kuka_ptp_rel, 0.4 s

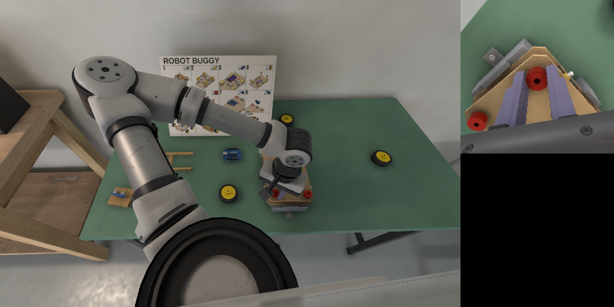R joints -33 105 100 144 89 72 -74, 472 -176 84, 0 0 -100, 58 82 0, 21. Torso joints 652. Base. Head -7 54. Camera 242 -10 634, 58 -7 -81, -13 -99 0

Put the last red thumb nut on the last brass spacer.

PTP_REL {A1 0.27, A2 0.03, A3 0.05, A4 -0.11, A5 -0.11, A6 0.15, A7 47.49}
GRIP(11.4)
